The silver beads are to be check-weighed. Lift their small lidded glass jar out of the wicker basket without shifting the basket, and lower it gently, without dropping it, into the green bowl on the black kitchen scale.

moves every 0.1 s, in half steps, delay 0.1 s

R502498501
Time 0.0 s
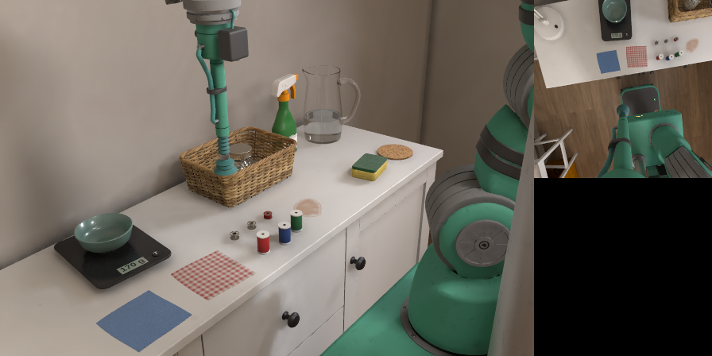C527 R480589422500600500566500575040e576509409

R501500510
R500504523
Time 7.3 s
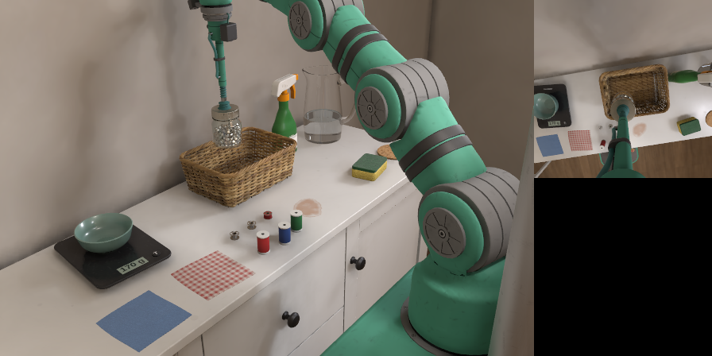C527 R466615558500600500566500575000e519547477

R431496428
R430498426
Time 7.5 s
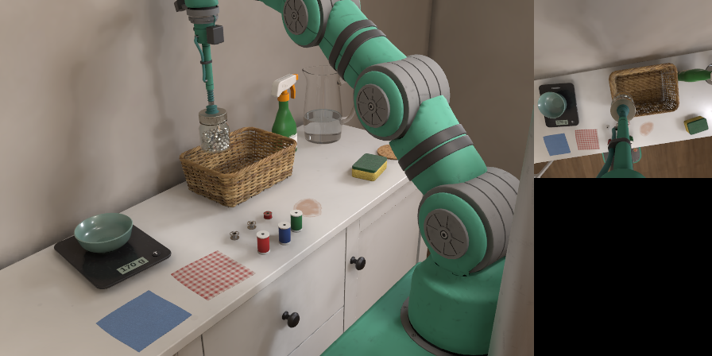C527 R461614552500600500566499575000e517545474

R429498427
R429498427
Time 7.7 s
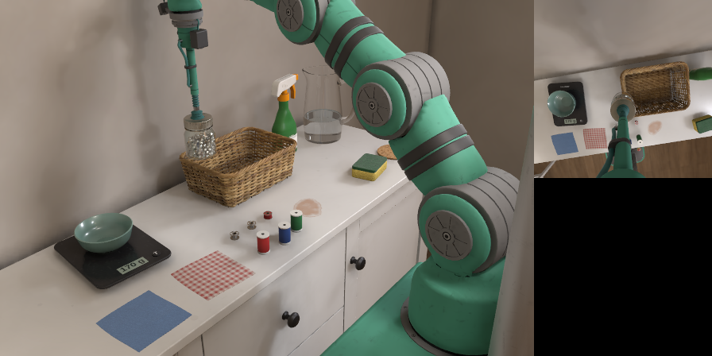C527 R453614543500600500566499575000e514543470

R429502427
R428502429
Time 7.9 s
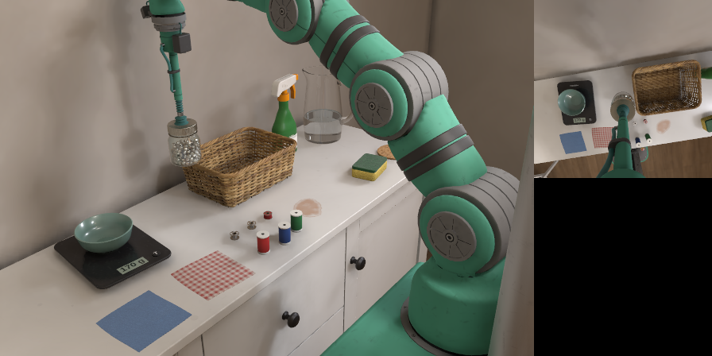C527 R445615535500600500566499575000e511542466

R428506429
R431508428
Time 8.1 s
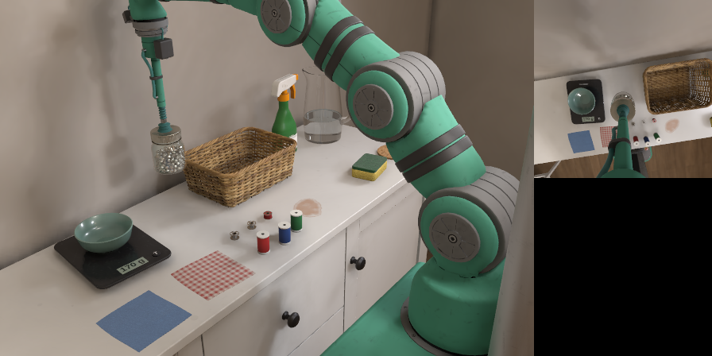C527 R437615527500600500566499575000e508542462

R431512428
R430516430
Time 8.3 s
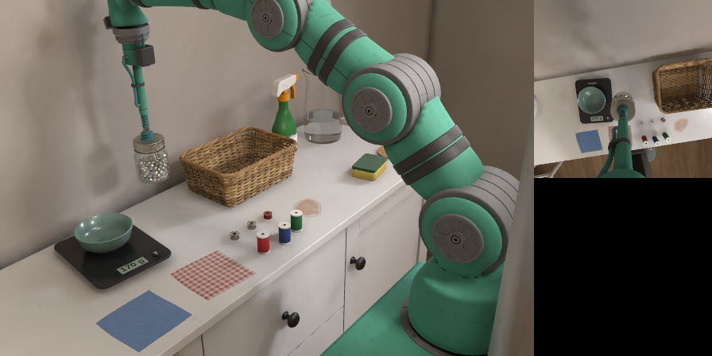C527 R429616519500600500566499575000e504543459

R432524431
R436528436
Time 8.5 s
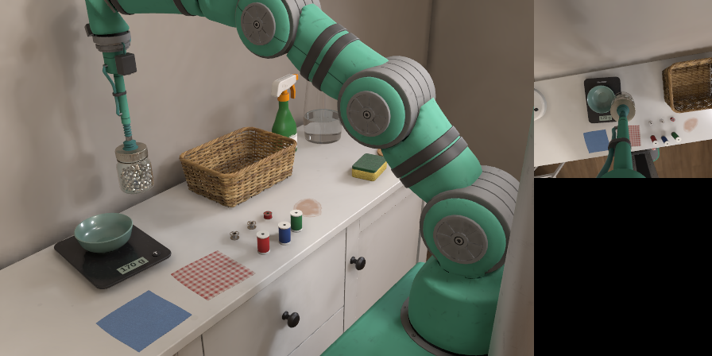C527 R421618511500600500566499575000e500545456

R447532448
R459534459
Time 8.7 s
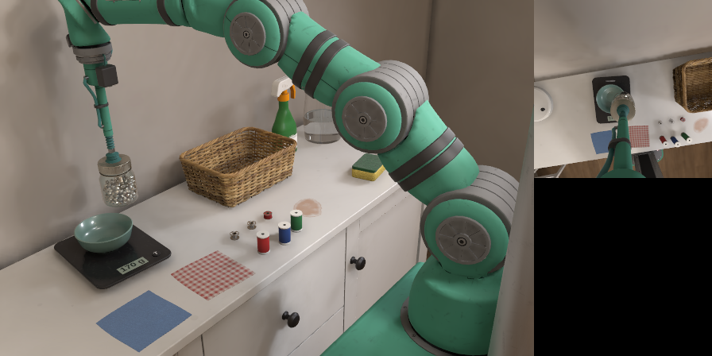C527 R414622503501600500566499575000e496548453

R473528475
R487520487
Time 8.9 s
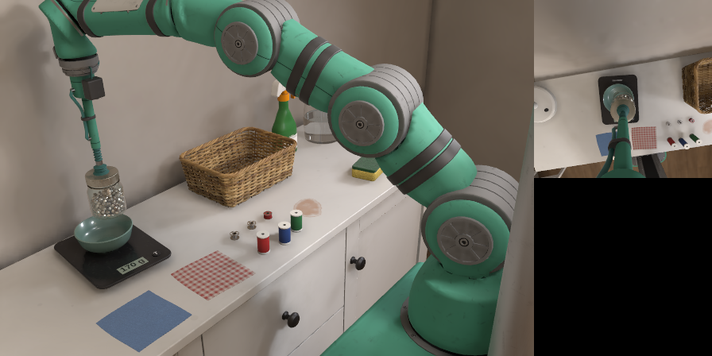C527 R409626499500600500566500575000e493550451

R496510495
hold
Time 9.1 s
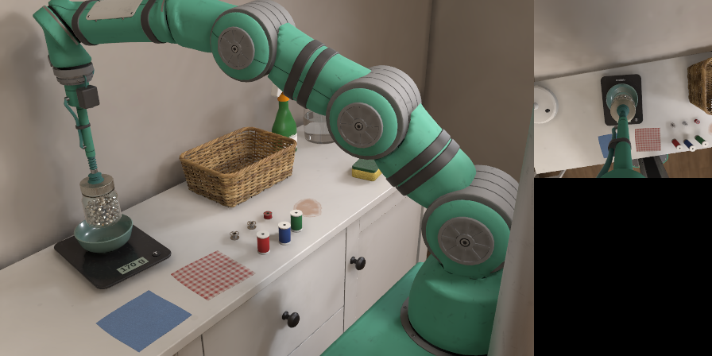C527 R408628497500600500566500575000e492551450

R500496500
hold
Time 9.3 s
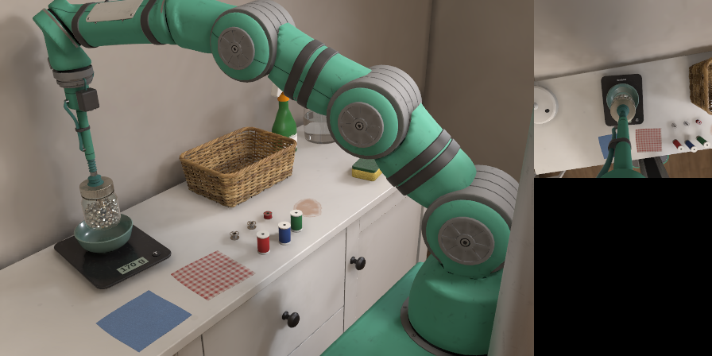C527 R408629497500600500566500575000e492551450

hold
hold
R500498504
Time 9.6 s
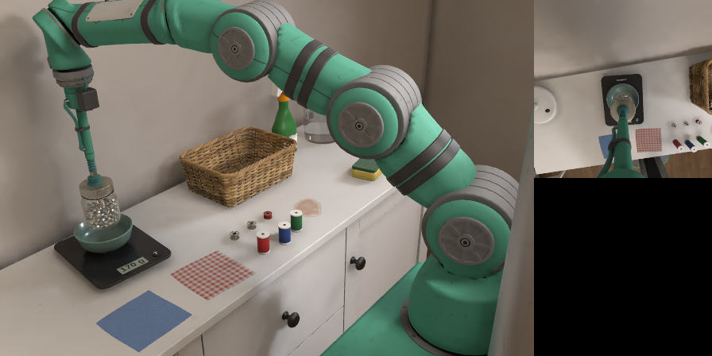C527 R408629497500600500566500575000e492551450

hold
R500500504
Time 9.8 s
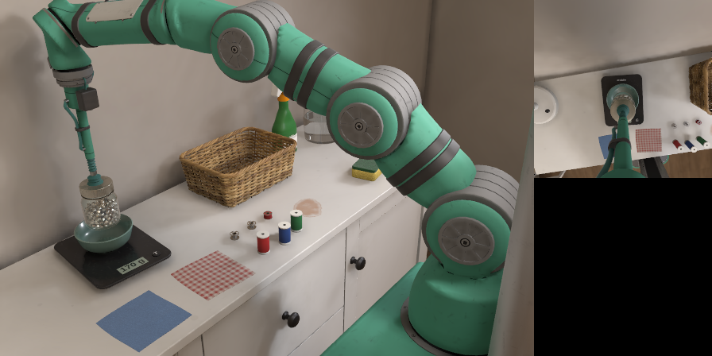C527 R408629497500600500566500575000e492551450

hold
hold
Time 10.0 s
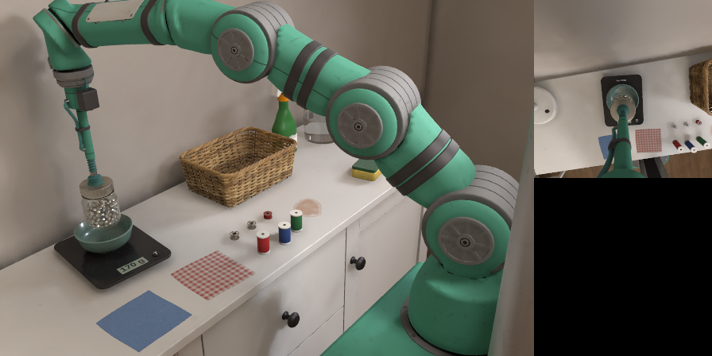C527 R408629497500600500566500575000e492552451

R500496500
R500502500
R497516498
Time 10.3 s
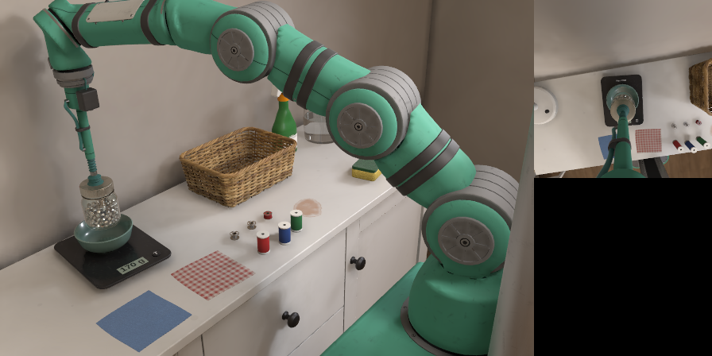C527 R407629497500600500566500575000e492552451

R496530500
R497542501
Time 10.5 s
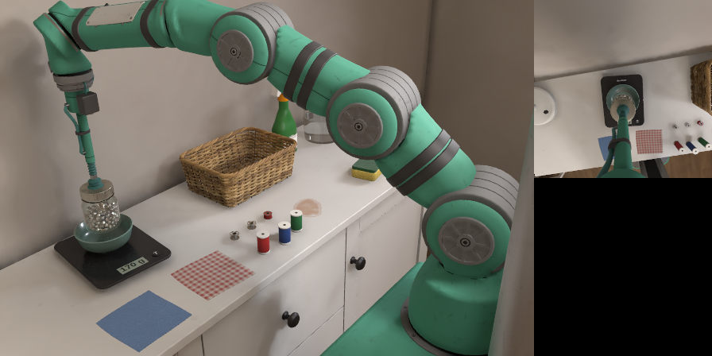C527 R407633497500600500566500575000e491553451

R499542502
R499528502
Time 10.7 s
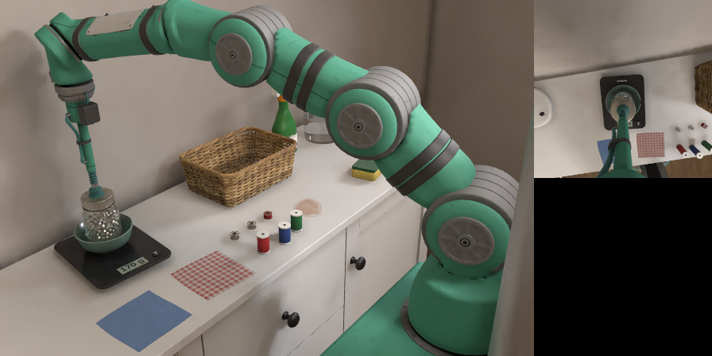C527 R407637497500600500566500575000e491553451

R500514500
R502512501
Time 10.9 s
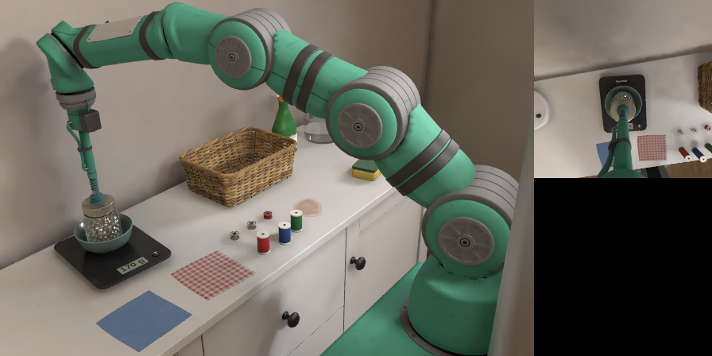C527 R407640497500600500566500575000e491554451

R502508501
R499502502
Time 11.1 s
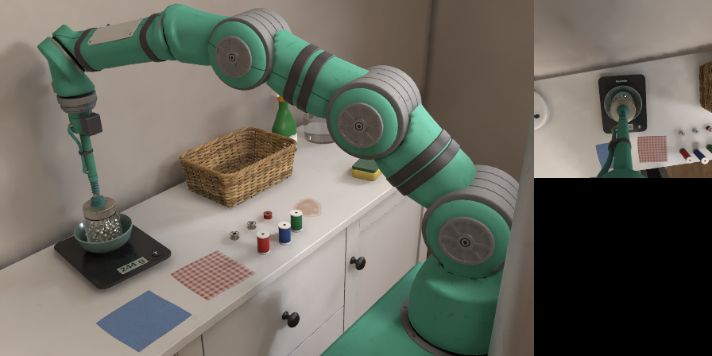C527 R407641497500600500566500575000e491554451

hold
hold
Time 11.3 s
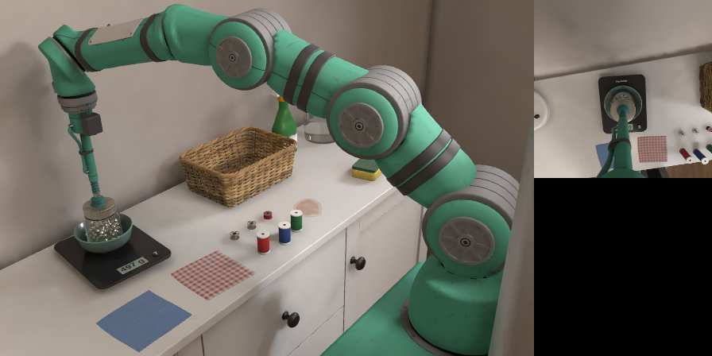C527 R407641497500600500566500575000e491554451

R500504500500500500530
hold
